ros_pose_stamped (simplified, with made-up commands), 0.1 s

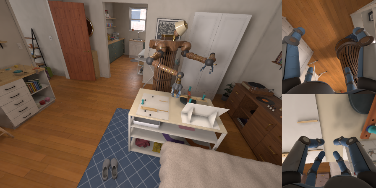R 682 -315 991, 1 -1 -100, 99 11 1, 49, tips 0 -34 179, 34 0 179, 0 34 179, -34 0 179. L 251 664 1080, 0 0 -100, 95 -31 0, 195, tips 0 110 179, 110 0 179, 0 -110 179, -110 0 179. Base. Camera 1699 -1247 1790, -78 34 -53, 37 93 6
right_pose: {position: {x: 0.6824, y: -0.3153, z: 0.9910}, orientation: {x: 0.667, y: 0.745, z: 0.001, w: 0.008}}
right_gripper: {position: 0.0490}
right_thumb: {thumb_x: 0.0000, thumb_y: -0.0343, thumb_z: 0.1786}
right_index: {index_x: 0.0339, index_y: 0.0003, index_z: 0.1788}
right_middle: {middle_x: 0.0001, middle_y: 0.0343, middle_z: 0.1787}
right_ring: {ring_x: -0.0338, ring_y: 0.0002, ring_z: 0.1785}
left_pose: {position: {x: 0.2510, y: 0.6637, z: 1.0802}, orientation: {x: 0.809, y: 0.588, z: 0.000, w: 0.000}}
left_gripper: {position: 0.1954}
left_thumb: {thumb_x: 0.0000, thumb_y: 0.1097, thumb_z: 0.1788}
left_index: {index_x: 0.1098, index_y: 0.0000, index_z: 0.1788}
left_middle: {middle_x: 0.0000, middle_y: -0.1098, middle_z: 0.1788}
left_ring: {ring_x: -0.1098, ring_y: 0.0000, ring_z: 0.1788}
base: {forward: 0.0000, left: 0.0000, turn_left: 0.000}

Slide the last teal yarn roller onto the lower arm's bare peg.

right_pose: {position: {x: 0.6585, y: -0.3636, z: 0.9864}, orientation: {x: 0.668, y: 0.744, z: -0.001, w: 0.006}}
right_gripper: {position: 0.0489}
right_thumb: {thumb_x: 0.0000, thumb_y: -0.0344, thumb_z: 0.1786}
right_index: {index_x: 0.0347, index_y: 0.0003, index_z: 0.1785}
right_middle: {middle_x: 0.0001, middle_y: 0.0348, middle_z: 0.1787}
right_ring: {ring_x: -0.0339, ring_y: 0.0002, ring_z: 0.1785}
left_pose: {position: {x: 0.2506, y: 0.6635, z: 1.0796}, orientation: {x: 0.809, y: 0.588, z: 0.000, w: 0.000}}
base: {forward: -0.0001, left: 0.0000, turn_left: 0.000}
